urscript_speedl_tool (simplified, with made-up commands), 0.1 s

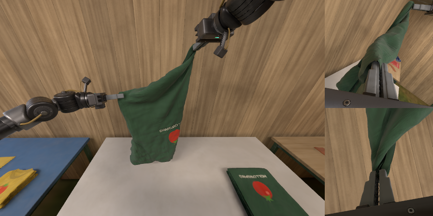R 142 -13 509, -26 42 87, -96 2 -29, 4. L -193 189 474, 95 0 31, 30 -31 -90, 3. Base. Head 0 28. Camera 790, 0 47 88, 100 0 0

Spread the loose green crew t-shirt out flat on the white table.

right: speedl(in_tool([0.039, 0.017, 0.007, -0.39, 0.10, -0.20]), a=5)
right: rq_move(255)
left: speedl(in_tool([0.075, -0.051, -0.075, 0.11, -0.39, 0.47]), a=5)
left: rq_move(255)
set_base([0.000, 0.000, 0.00])
set_head([0.00, 0.00])
